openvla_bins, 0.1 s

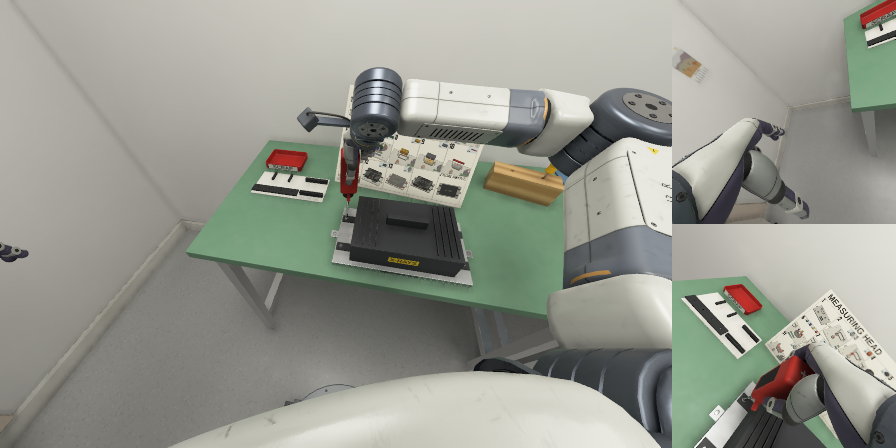R 38 -124 538, 0 64 77, -5 -77 64, 35, tips 24 20 124, 23 70 125, 6 70 126, -11 43 56, -22 41 51. L -521 91 342, -1 66 75, 42 69 -59, 96, tips 15 12 123, 23 -106 124, 7 -106 126, -10 -41 66, -22 -39 59. Base. Head -13 49. Camera 507, 0 -66 -76

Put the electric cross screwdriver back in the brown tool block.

128 128 128 128 122 122 51 129 128 128 128 128 128 128 128 128 128 128 128 128 128 128 128 128 128 128 128 128 255 128 128 128 128 128 128 128 128 128 128 128 128 128 128 128 128 128 128 128 128
